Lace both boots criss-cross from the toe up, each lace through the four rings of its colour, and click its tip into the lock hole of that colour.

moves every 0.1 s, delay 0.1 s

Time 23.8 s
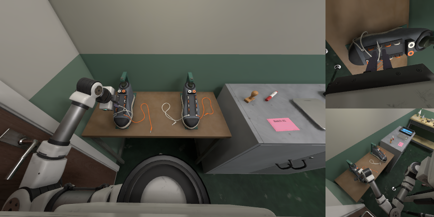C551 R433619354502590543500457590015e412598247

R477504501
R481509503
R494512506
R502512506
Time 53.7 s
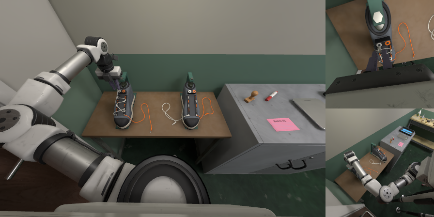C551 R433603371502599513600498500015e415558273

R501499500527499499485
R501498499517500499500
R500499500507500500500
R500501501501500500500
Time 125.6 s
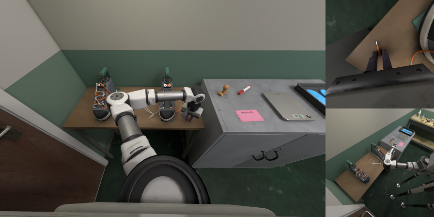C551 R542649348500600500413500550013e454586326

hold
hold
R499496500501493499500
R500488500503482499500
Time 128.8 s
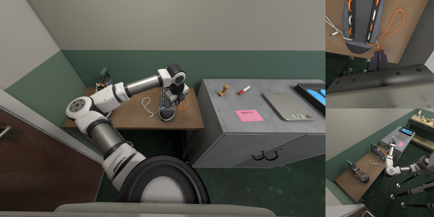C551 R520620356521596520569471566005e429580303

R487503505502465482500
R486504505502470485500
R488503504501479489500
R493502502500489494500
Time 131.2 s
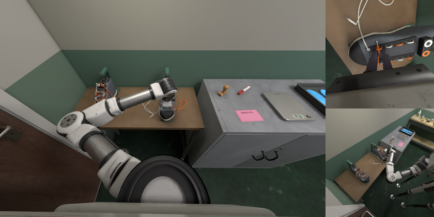C551 R505625364500590543499457590015e425583298

R494493495
R495497498
R498498500
R499499500
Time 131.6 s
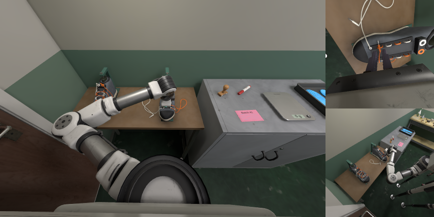C551 R504622362500590543499457590015e424583296

hold
hold
hold
R488502501
R477504502
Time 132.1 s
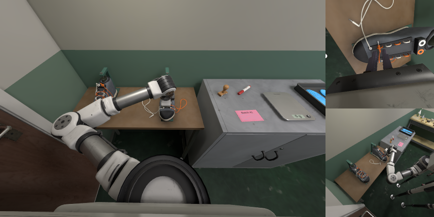C551 R503622362500590543499457590015e423583295

R481508504
R494512506
R501513506
R501510505500500500485
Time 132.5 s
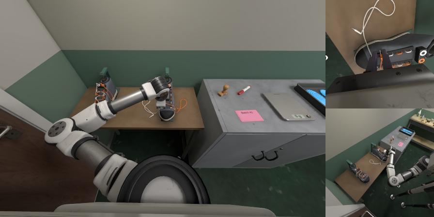C551 R497626364500590543499457590015e421585291

hold
R501501501
hold
hold
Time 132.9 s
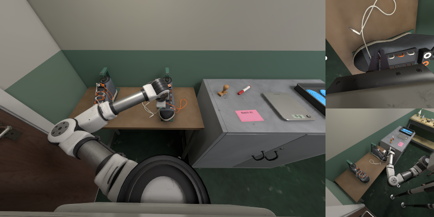C551 R497627365500590543499457590000e421586292

hold
R499501500
R493500500
R485499500
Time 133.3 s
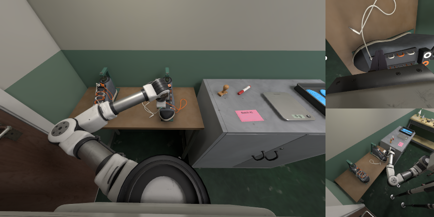C551 R497628364500590543499457590000e421586291

R471498500497501500500
R459499500492502501500
R447506503487502501500
R441514507484503502500
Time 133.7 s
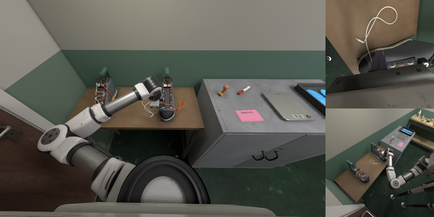C551 R484627364501593536501464593000e417585282

R439522510483503502500
R443527511483504501500
R453533509483504501500
R464535506484504501500
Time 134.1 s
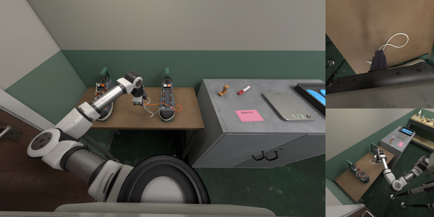C551 R458639369501600510507490599000e417584282

R478532503490502501500
R487526502496501501500
R495515500
R498506500500500501515
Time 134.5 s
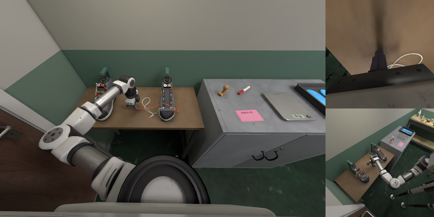C551 R452649370500600500510500600000e418587285

R500501500
hold
hold
hold
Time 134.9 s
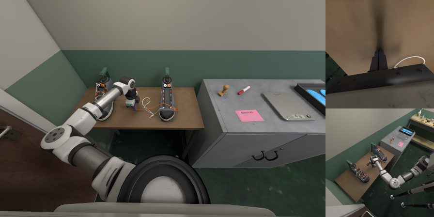C551 R451650370500600500509500600014e419587286

hold
R502500500
R512499499
R521499498
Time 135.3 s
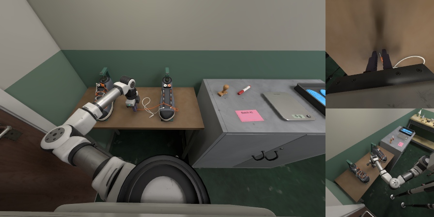C551 R453649370500600500509500600015e419587286

R519501498
R511502499
R504502500
R503502500
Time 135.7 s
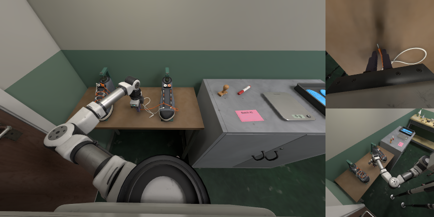C551 R458650369499600500509500600015e420587288

hold
R502502500500500499500
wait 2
R502501500
R503501500500500499485
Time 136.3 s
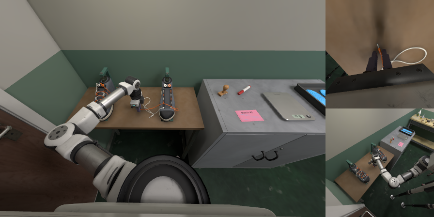C551 R459650369500600500510500600015e420588288

hold
hold
hold
hold
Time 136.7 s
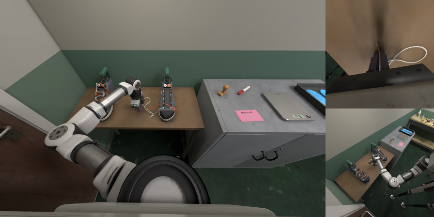C551 R459650369500600500510500600005e420588288

hold
R500498500501502500500
R503487500502513499500
R506475500503526498500e497492496
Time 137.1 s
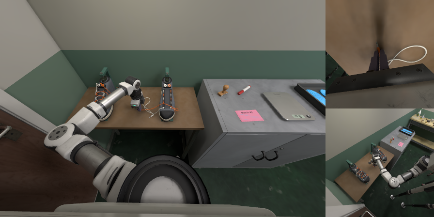C551 R460648369501600501516499599005e419587287

R508468500504537498500e497490496
R509467500504544499500
R512468498504547500500
R516470496503548502500
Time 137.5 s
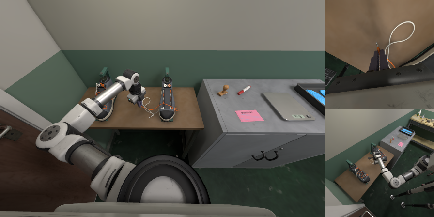C551 R464633368505600506574493567005e418582286

R522472494503548504500
R526475492502548506500
R531478490502548507500e506487512
R533481490502547509500
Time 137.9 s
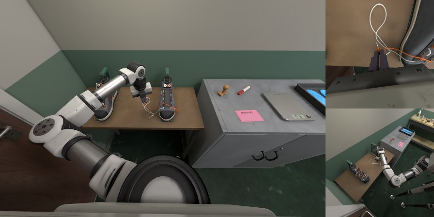C551 R476624365500600507600499504005e420575289

R533485491502545512500
R532489494502544514500
R529493497502543516500
R527497501502541517500
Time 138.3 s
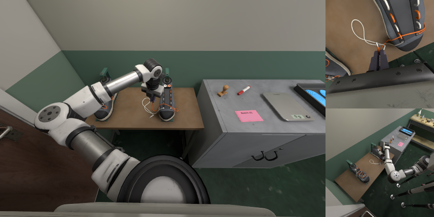C551 R488620363486598514581520445005e425568297

R525501504503540518500
R524504506504538519500e519487521
R523505506504534518500
R521505506503527515500
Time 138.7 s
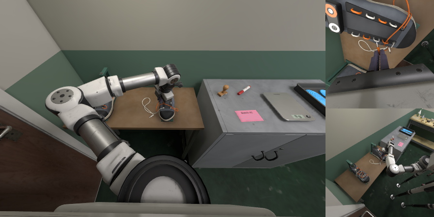C551 R498620365472591530536539415005e433560306

R514503505502516509500
R506502502501507504500
hold
R500500500
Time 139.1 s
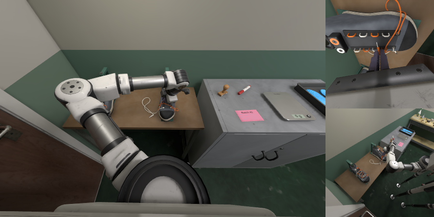C551 R500621366470589534525542413005e436558309

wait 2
R505500501
R509501503
R512502505500503500500
R512503507500507500500
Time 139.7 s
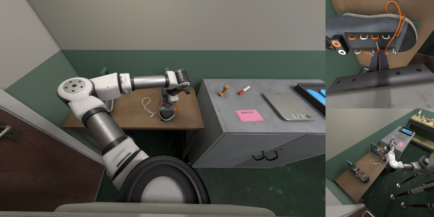C551 R503621367470589534525542412005e438559312

R512503507501513496500
R511504506502518490500
R509504505503521487500
R507504504502519487510
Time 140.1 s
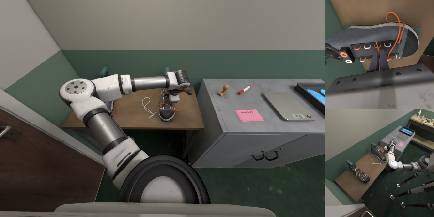C551 R508623370489590541508542410005e433563307

R504503502501512492500
hold
hold
hold
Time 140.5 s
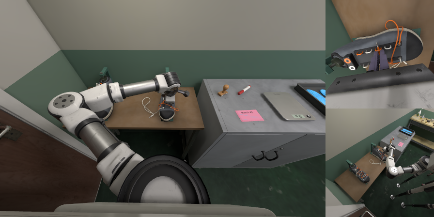C551 R509624370500590543501543410008e429567303

R500500500
R500499500
R500493497
R499487493
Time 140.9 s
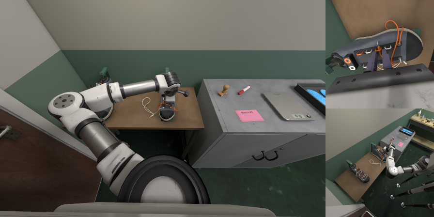C551 R509623370500590543501543410015e429566303

R501487493
R503492496
R503497499
hold
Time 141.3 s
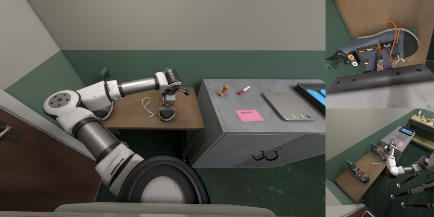C551 R510619368500590543501543410015e429564303

R500500500
hold
hold
R513501500
R523503500
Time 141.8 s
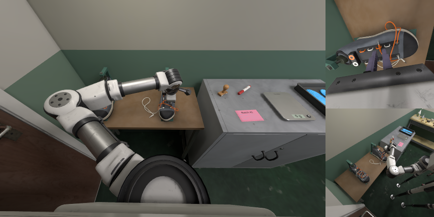C551 R513619368500590543501543410015e430564304

R519508503500501500500
R506512505
R499512506
R499510504500500500485
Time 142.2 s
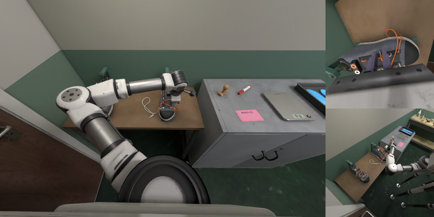C551 R516623370500590543501543410015e433565308

hold
R500502501
hold
R501500500
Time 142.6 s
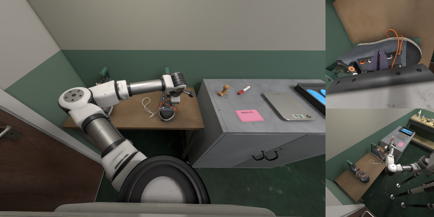C551 R516624370500590543501543410004e433566308

R507499500e504503505
R515498499499499499500
R526498499497495498500
R535499502493491496500
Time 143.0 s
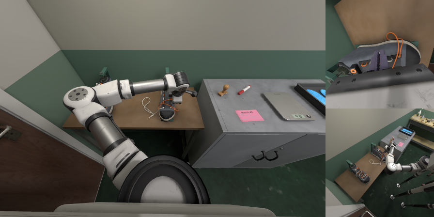C551 R524624370500592540505540408004e437567313

R537508515487483494500
R534519530483476492500
R527530540483474493500
R521535543484475495500
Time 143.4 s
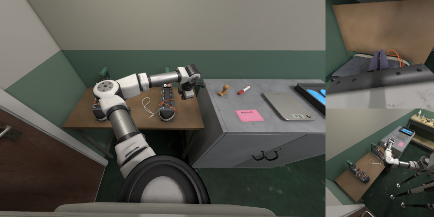C551 R536630380500598520534519408004e455573327

R516538536484475497500
R513539526485476498500
R510534516491484499500
R507526509
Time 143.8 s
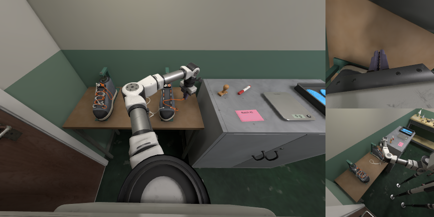C551 R542645392500600500561500421005e472582334

R503514504
R501505501501500500510
hold
R500500500
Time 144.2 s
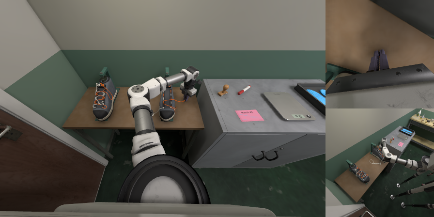C551 R543649393500600500562500422005e474584335

hold
hold
hold
R498500499
R491500493
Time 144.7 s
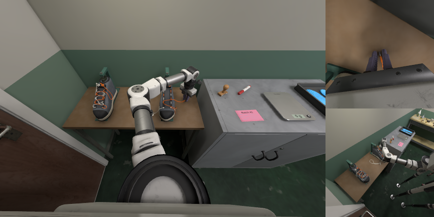C551 R542649393500600500562500422015e473584334

R484500487
R485500488
R491501493
R497502498
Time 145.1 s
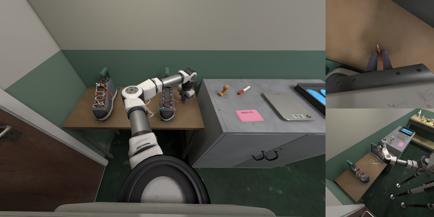C551 R537649389500600501562501422015e467584332

R499502499
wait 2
R499501500499500500485
hold
R500501500500500500500
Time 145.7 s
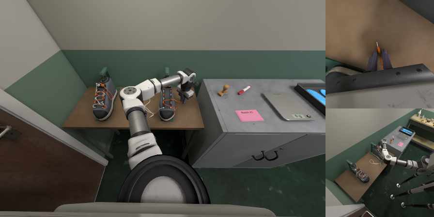C551 R537649388500600500562500422015e466584332

hold
hold
hold
R499493500501494500500
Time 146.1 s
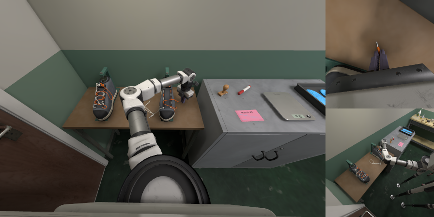C551 R537649388500600500562500422005e466584332

R499479501502484501500
R499465500502472501500
R499459498502462500500e498484500
R497459495503457499500
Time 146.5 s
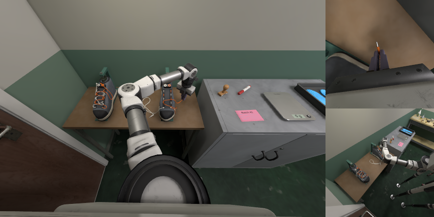C551 R536638388499600503586503449005e465578332

R494462489503456497500
R491466480502456495500
R487469472501456492500
R484474468501457490500
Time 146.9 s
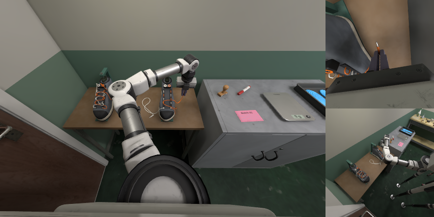C551 R532622379503600507599495516005e456573327

R482479470502458488500
R480485475502459485500
R478491483502461483500
R477497492502463483500
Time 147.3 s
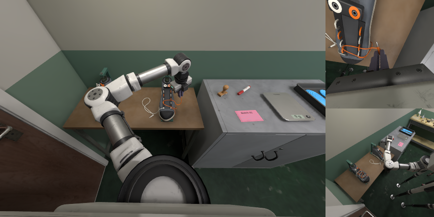C551 R523617370518597517571476566005e439575315

R476502500503464482500
R476505505504467482500
R475507507504473484500
R481506506503481489500
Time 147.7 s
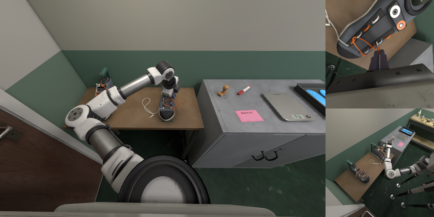C551 R513619372529590532529460587005e427585301

R490503503502491494500
R497501501501497498500
hold
hold
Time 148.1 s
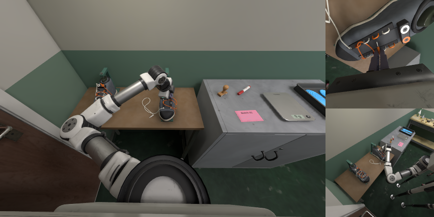C551 R512619372531589535523458588005e425588297

hold
hold
hold
hold
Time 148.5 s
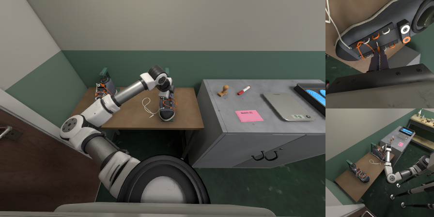C551 R512619372531589535523458588005e425588297

R497500501
R494500503
R490501505500497500500
R489502506500493500500
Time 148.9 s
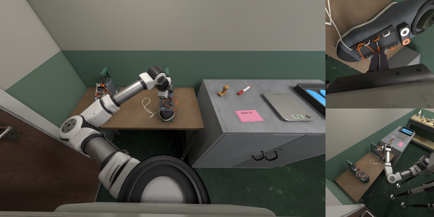C551 R510619373530589535522458588005e424588296

R488504506501487504500e501498502
R489504506502481509500e505489510
R492504506502479512500e510480518
R495504504502481513510
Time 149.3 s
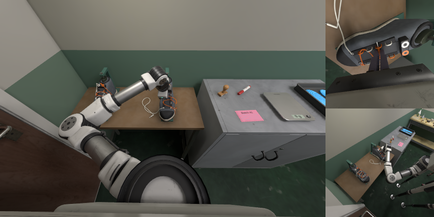C551 R505621376512590542505457590005e426584299

R497503502501488509500
hold
hold
hold
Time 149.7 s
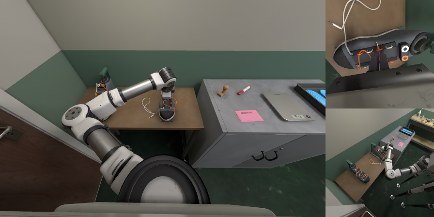C551 R505622376500590543499457590015e429581303

hold
R500499500
R501493497
R501487493
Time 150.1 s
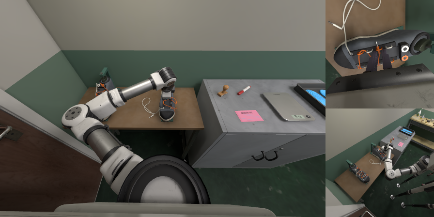C551 R505620375500590543499457590015e428580303

R498487493
R495492496
R495497498
hold
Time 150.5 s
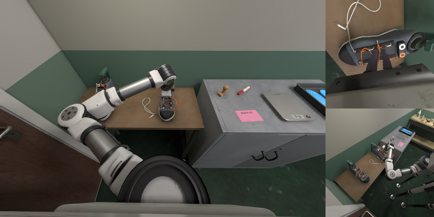C551 R503617374500590543499457590015e427579302

hold
hold
R487501501
R477503502
R481508503
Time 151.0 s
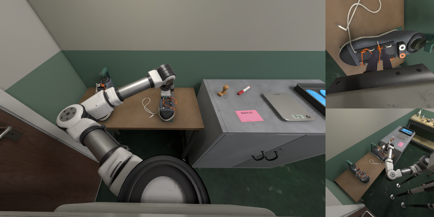C551 R500617374500590543499457590015e425580298

R494512505
R501513506
R502510505
hold
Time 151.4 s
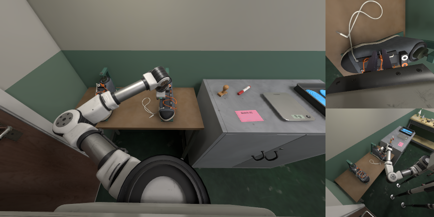C551 R497622376500590543499457590015e425582298

hold
hold
R500500500500500500485
hold
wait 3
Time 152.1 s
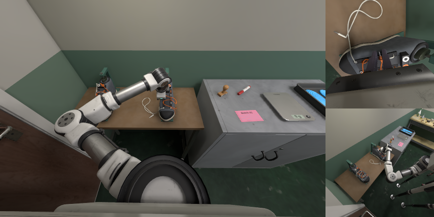C551 R497622376500590543499457590006e425582298

hold
R496500500
R489499499
R480498499498500500500
